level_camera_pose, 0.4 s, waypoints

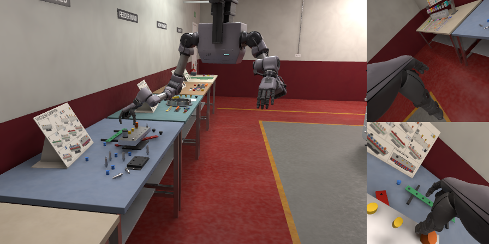R -360 490 1936, -6 100 0, -98 -6 18, 50, tips 15 0 125, 24 87 124, 5 43 74, -11 40 66, -27 38 59. L 397 279 1500, 0 100 0, 41 0 91, 96, tips 15 12 123, 26 -105 124, 5 -106 125, -16 -106 122, -40 -102 103. Base. Camera 615, 0 24 97, 100 -1 0
R410622734494600500402494518050t500500500i500500500m500500500r500500500l500500500 L599570625500600500541500591096t500500500i500500500m500500500r500500500l500500500 B500500500

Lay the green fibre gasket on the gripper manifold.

R393630751498600500405498530028t500518484i500489486
